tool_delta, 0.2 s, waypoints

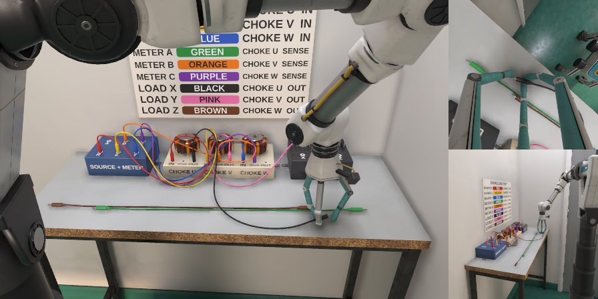R 233 604 680, 8 100 1, -99 8 -9, 21, tips 0 -29 199, 9 6 199, -9 7 199. Base. Camera 616, -2 50 87, 100 3 0

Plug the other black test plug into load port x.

R500500500514500500502t500500500i504500503m497494502 B500500500
